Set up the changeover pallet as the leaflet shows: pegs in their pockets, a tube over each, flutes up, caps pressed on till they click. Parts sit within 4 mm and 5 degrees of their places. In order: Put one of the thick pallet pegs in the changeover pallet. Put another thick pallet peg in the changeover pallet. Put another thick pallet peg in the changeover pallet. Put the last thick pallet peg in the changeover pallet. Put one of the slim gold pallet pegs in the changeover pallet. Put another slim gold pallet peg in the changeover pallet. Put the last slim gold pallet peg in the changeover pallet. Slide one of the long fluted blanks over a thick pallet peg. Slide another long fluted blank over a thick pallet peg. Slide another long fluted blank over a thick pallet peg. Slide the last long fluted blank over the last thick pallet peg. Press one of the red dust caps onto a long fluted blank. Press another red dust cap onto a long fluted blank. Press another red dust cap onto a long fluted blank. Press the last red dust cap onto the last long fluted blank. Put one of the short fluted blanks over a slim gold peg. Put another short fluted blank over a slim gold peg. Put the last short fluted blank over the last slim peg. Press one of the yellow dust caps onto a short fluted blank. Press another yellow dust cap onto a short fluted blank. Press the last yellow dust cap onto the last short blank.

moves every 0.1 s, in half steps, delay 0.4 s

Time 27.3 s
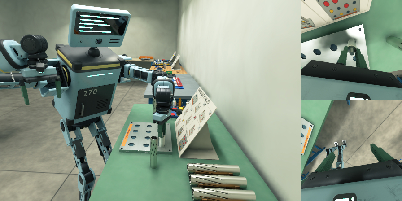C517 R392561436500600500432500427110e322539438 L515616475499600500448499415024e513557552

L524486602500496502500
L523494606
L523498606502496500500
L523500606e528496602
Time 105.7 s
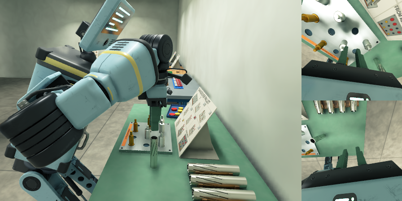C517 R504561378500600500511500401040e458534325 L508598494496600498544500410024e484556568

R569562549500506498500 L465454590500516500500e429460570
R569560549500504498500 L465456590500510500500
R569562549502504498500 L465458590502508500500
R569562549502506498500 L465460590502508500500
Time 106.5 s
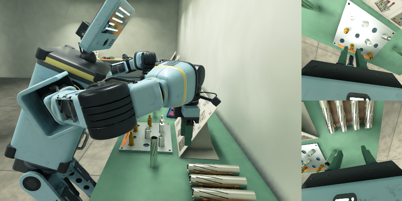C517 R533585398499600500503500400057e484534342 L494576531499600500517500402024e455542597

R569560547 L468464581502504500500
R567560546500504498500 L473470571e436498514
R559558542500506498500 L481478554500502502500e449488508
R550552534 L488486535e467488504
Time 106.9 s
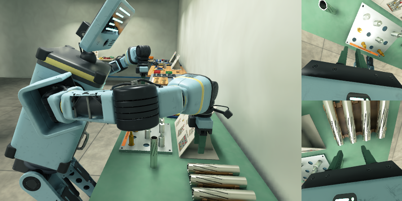C517 R548598409500600500498500400057e496537356 L485567551500600499514499401024e437543605

R534542522502502498500 L494494515e486496502
R519530510502502498500 L498498504e498498500
R508516503 L500498500
hold
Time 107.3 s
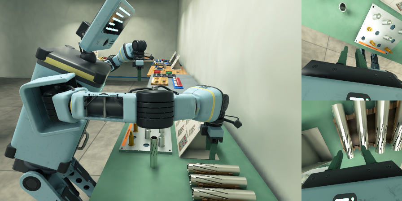C517 R561611419499600500495499400057e504544371 L480561565500600499512499401024e425541608

hold
hold
R502522500
R502546502500498500500
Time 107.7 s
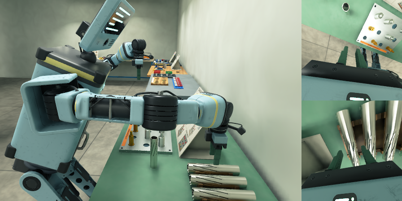C517 R565617421500600500494500400057e505547374 L479560566500600500512500401024e425541608

R502560502
R502556500
R500546500
R500530500
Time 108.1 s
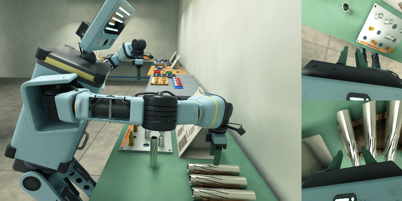C517 R565622422500600500495500400057e506549375 L479561566500600500512500401024e425541608

R500516500
hold
hold
R500498500500500500460
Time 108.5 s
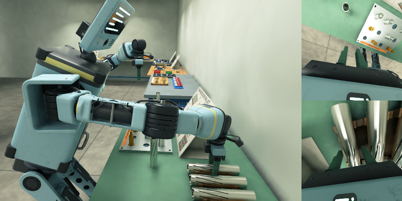C517 R565631422500600500495500400057e506555376 L480561566500600500512500401024e425541608

R500498500500500500460
R500500500500500500460
R500500500500500500490
R500500500500500500490
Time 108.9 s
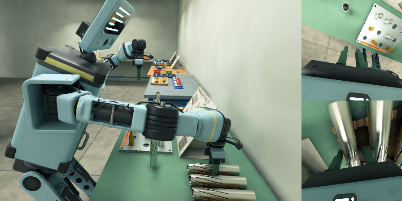C517 R565633422500600500495500400049e506555376 L480561566500600500512500401024e425541608

R500500500500500500490
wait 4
R500474500 L503478490e505476495
R498446502500500502500 L507456477500500500538e517456490
R487424508505504509500 L514450451502500498500e540450483
R470420516510508519500 L519460428e562450473
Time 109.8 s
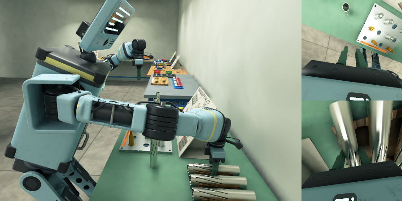C517 R565632422500600500495500400041e506555376 L480560566499600500512500401024e425541608

R455430525513512526500 L525470412e568452468
R444446529515514528500 L527480409500498500500e569454462
R440452533517514528500 L528486407e568456458
R437452535517512528500 L528490407498498500500e566458452
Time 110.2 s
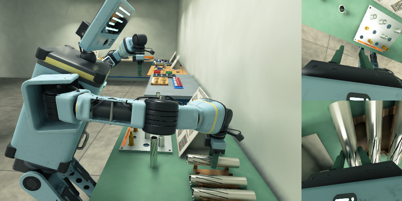C517 R561617424490599505490504401041e506549375 L483550554500600501511501401062e433530604

R437452537517512528500 L528490407e565462447
R439454537516514530500 L528492407e564464441
R441454537516514530500 L528492407500498500500e560464437
R441454537517514528500 L527490409e557466432
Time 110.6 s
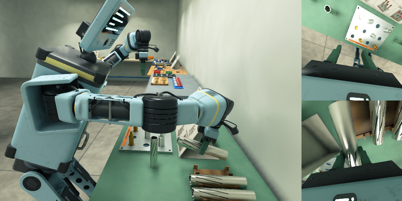C517 R549608430473595517480512403041e505547372 L489547535500600500513500401062e449520594

R441456539516514530500 L528490407e553470428
R444460544516512530500 L527492409e547474427
R448464546516512530500 L524494418498498498500
R450464548517514528500e499510494 L521498430
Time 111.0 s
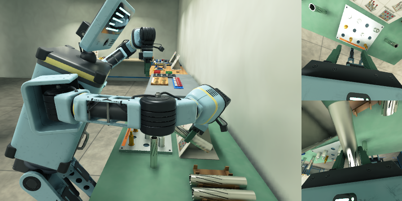C517 R536599439456584532466517408041e503547368 L495545514499600501514501401062e463512580

R451468552516514530500e498512496 L514508453
R455470555516514530500 L507514475
R458474559517514528500 L503510490
R460476562517514528500 L500504498500500500500
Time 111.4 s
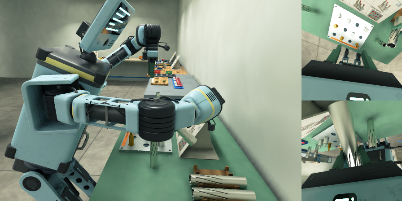C517 R524591449443568546453518414041e503550367 L501544496500600500515500401062e472507565

R462480566516514530500
R466484566516514530500
R467488569516514530500e504534519
R469490573517514528500e503534523
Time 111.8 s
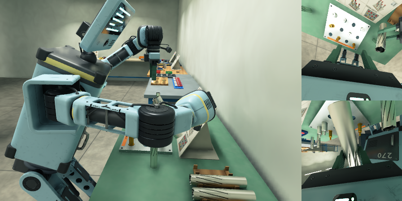C517 R513585463435545561438516423041e503555367 L502546493500600500515500401062e474508562

R471490573515514528500e501542524
R471492571515514528500e501548526
R474490563515514526500e499544524
R477490556513512524500e497538524
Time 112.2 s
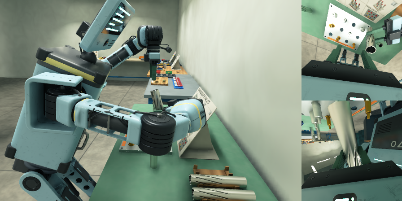C517 R506583479435523572428509431041e504562371 L502546493500600500515500401062e474508562

R479488542510508517500
R482490528507506511500
R490494515
hold
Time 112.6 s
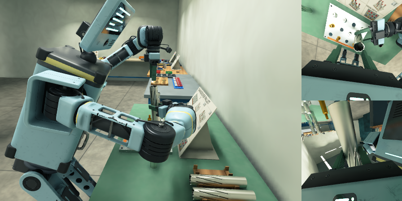C517 R501581491439505579421502439041e504572377 L502546493500600500515500401062e474507562

hold
L498518496
L499538494
L498550496
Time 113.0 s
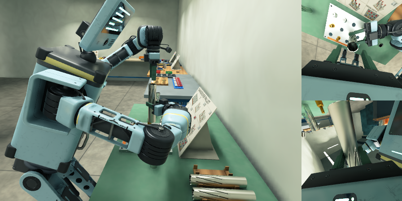C517 R499580495441500581419500441041e503574379 L502546493500600500515500401062e474507562

L498550498
L498540500
L500528500
L500514500
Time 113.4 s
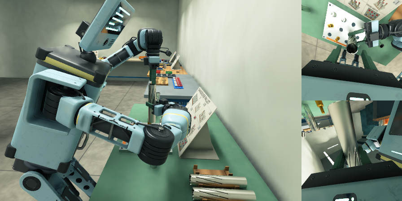C517 R499580495441501581419500441041e503574379 L502553492500600500515500401062e475510563

hold
hold
L500500500500500500460
L500500500500500500460
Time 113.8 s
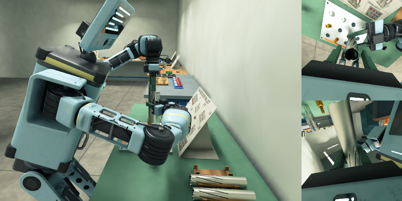C517 R499580495441501581419500441041e503574379 L502559492500600500515500401062e477514564

L500500500500500500460
L498500500500500500460
hold
hold
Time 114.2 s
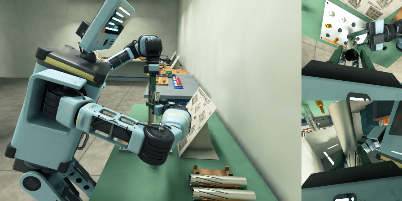C517 R499580495441501581419500441041e503574379 L502559492500600500515500401041e477514564

hold
R500500500500500502524
hold
R500500500500500500500 L500498500
hold
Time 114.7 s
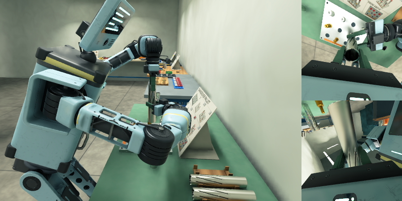C517 R499580495441500580420500441041e503574379 L502559492500600500515500401041e477514564

R508502487
R524502465
R541502443498498498500 L503488508
R553502426495496491500 L511476524
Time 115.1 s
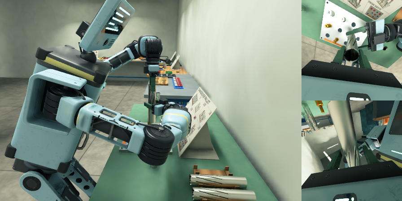C517 R499580495440500580420500440065e503574379 L502560492500600500515500401041e477514564

R559504416492492483500e500462468 L520476549e478496530
R559506414489488478500e503456476 L527488572
R559508413485488474500e504456484 L532498588
R561510411485486472500e501460490 L535506593
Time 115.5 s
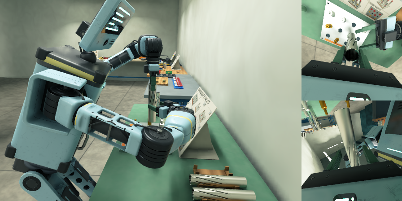C517 R507580483440503580420501440065e502573373 L503558494500600500515500401041e476514565

R561512411485486472500e504464498 L535508591
R559516414483486472500e507466505 L533510589
R559516414482486470492e509466509 L532510583
R556518418482484470500e508468515 L527512572
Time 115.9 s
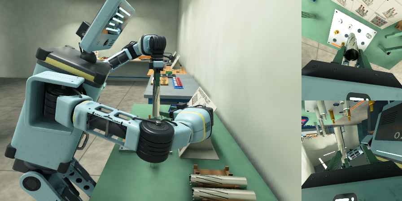C517 R521582464435522573427509432065e502563368 L510558512500600500515500401041e469517576

R554518422484484470500e508470517 L520516553
R551520428484486470500 L511522526
R547522431484486470500 L503516506
R544524437482484468500 L500504500
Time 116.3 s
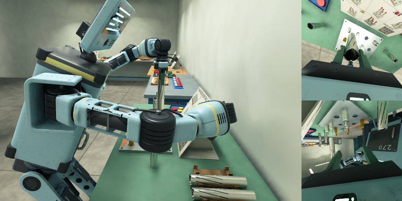C517 R534586444435545562437515423057e504556370 L517561531500600500515500401041e464523584

R541526443482484468500
R537526448482486470500
R534526454482486470500
R529528457484486470500
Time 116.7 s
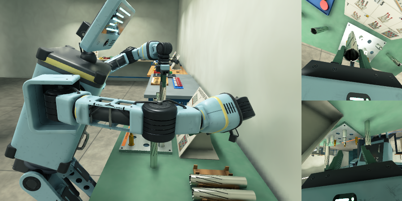C517 R546591427444568546452518414057e505551373 L518565534500600500515500401041e463525586

R527530461484486470500
R524530465484486470500
R526528467484486470500
R526528467484486470500e489484478
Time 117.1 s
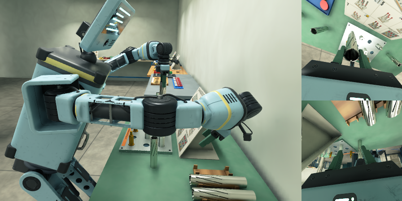C517 R553596418455583533464517408057e505548373 L518565535500600500515500401041e464525586

R524530465484486470500
R524532467484486470500
R522540472483488472500
R519544478485488474500
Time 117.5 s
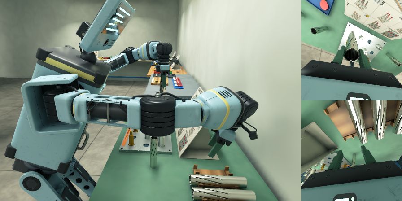C517 R559603409475596516480511403057e503546368 L518565535500600500515500401041e463525586

R512544483489490478500
R507536491492494485500
R503526494495498491500
hold
